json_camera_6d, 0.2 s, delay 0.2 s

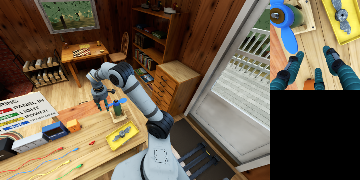R -233 137 820, 0 72 69, 82 40 -42, 48. Camera 927, 0 -73 -69
{"arm": {"position": [-0.233, 0.137, 0.820], "rotation": [0.578, -0.563, 0.590, 0.816, 0.401, -0.417], "gripper": 0.048}}

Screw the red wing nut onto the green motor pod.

{"arm": {"position": [-0.280, 0.228, 0.817], "rotation": [0.331, -0.648, 0.686, 0.944, 0.230, -0.238], "gripper": 0.048}}
